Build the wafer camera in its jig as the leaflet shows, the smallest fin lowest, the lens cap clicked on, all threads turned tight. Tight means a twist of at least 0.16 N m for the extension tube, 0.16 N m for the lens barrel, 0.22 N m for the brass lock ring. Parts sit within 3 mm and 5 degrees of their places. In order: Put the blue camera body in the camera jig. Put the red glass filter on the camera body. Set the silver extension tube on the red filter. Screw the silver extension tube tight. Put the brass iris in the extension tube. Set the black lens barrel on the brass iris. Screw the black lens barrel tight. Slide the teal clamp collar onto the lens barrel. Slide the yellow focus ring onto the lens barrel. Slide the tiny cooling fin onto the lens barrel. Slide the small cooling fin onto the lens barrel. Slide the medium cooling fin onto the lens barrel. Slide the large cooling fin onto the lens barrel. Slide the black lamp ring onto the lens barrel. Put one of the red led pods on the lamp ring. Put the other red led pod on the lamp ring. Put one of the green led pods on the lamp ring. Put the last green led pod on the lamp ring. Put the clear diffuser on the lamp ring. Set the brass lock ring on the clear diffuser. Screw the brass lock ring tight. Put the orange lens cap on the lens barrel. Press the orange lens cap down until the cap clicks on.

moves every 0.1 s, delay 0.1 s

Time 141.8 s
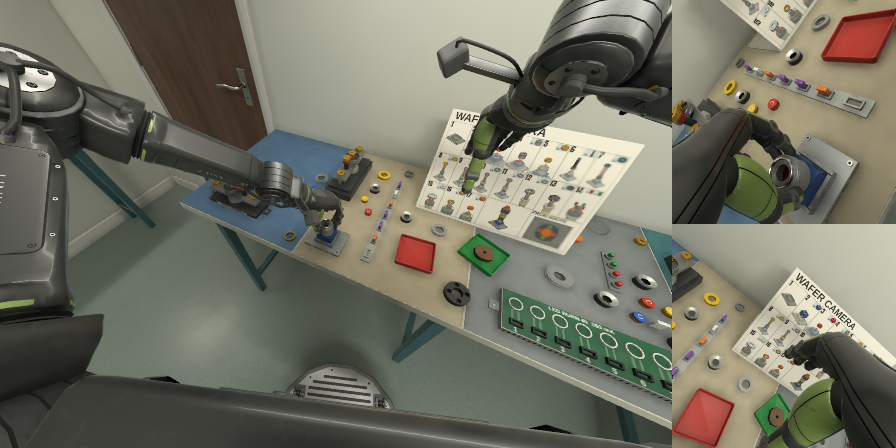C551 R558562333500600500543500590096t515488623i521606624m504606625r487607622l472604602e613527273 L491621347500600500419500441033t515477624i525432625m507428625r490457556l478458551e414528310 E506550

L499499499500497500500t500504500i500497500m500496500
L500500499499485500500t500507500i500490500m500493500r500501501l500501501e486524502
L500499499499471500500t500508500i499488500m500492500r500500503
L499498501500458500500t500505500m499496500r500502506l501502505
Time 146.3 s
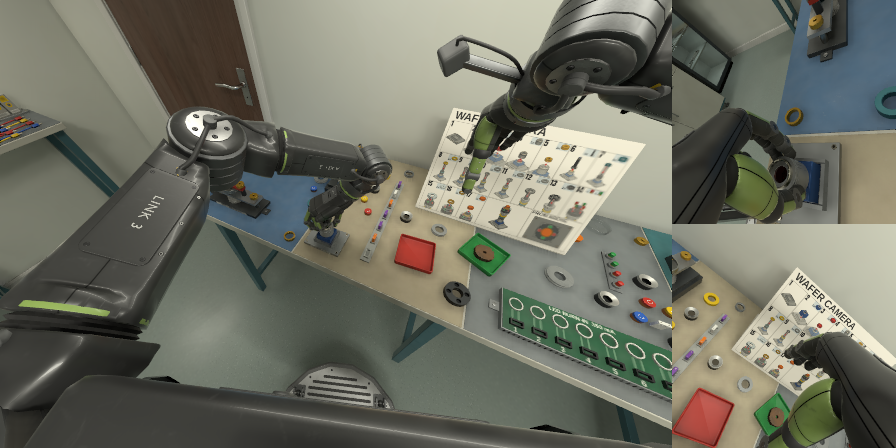C551 R557562333500600500543500590096t515488623i521606624m504606625r487607622l472604602e612527273 L490621349501600501600499502030t517477624i524434625m507429625r490460560l479461554e451546319 E506550

L499500499500555501500t498479494r500499498l500499498
L498500498499555500500e464492499
L498500498499554500500
L497501498500554499500i499507498r499499499l500499499
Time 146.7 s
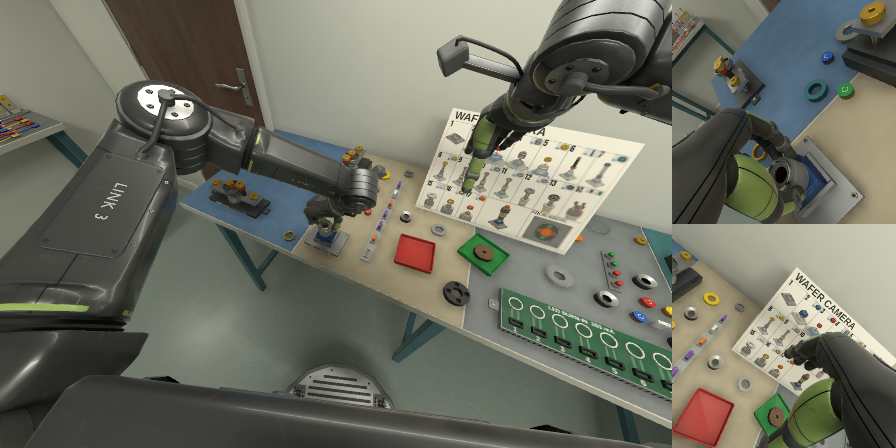C551 R557562333500600500543500590096t515488623i521606624m504606625r487607622l472604602e612527274 L491621349500600500562500422030t516477624i524435625m507429625r491459558l479460552e436539319 E506550

L497501497500555499500
L497500497500555500500
L497501498500554500500r500499499
L497501498500553499500e466493487
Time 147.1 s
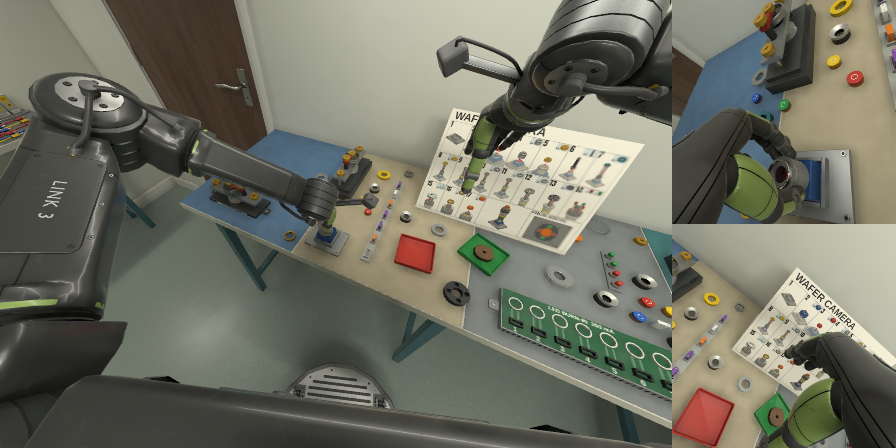C551 R557562333500600500543500590096t515488623i521606624m504606625r487607622l472604602e612527274 L491621348500600500486499401030t516476624i524435625m507429625r490459557l478459551e418536314 E506550

L497501498500548499500
L497501499500541499500
L497501499500534499500
L497500501500520499500
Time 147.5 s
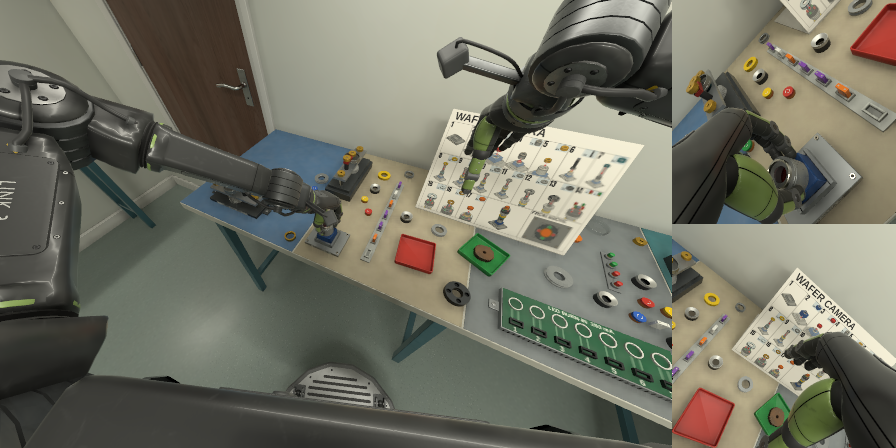C551 R558562333500600500543500590096t515488623i521606624m504606625r487607622l472604602e613528274 L491622347500600499431499427030t516476624i524435625m507429625r490458556l478459551e414531311 E506550

hold
hold
hold
L498500499t498485497i499505499m499507498r500499500
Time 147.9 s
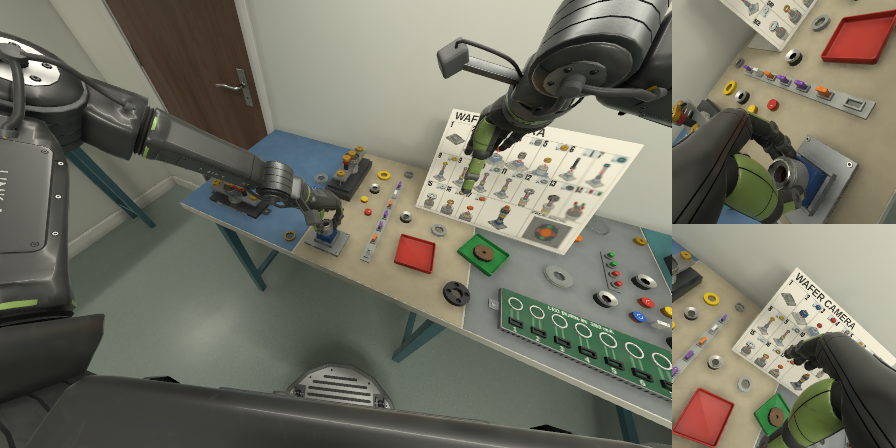C551 R558563333500600500543500590096t515488623i521606624m504606625r487607622l472604602e612528274 L491622348500600500419500441030t516476624i524435625m507429625r490458556l478459551e417526311 E506550

L498499498t499496500i500501500m500502500r500499500
Lt500502500i500499500m500499500r500501500
L499500498500498500500t500504500i500497500m501497500r500501500e495508501
L500501498500486500500t500505500i500494500m500495500e481529502
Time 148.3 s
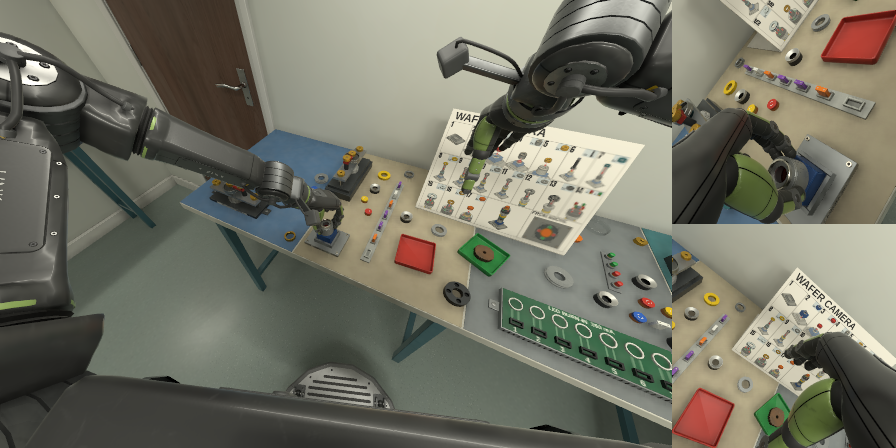C551 R558563333500600500543500590096t515488623i521606624m504606625r487607622l472604602e613527273 L491621347500600500420500440033t516478624i525433625m507427625r490458556l478459551e415527310 E506550

L500500499500471500500t499509500i500486500m500491500r500501504l501502503
L499498501500458500500t499506500i499486500m499493500l500502505
L501497501500449500500i499492500m500498500r500501507
L502498501501446500500i499499500m500501500
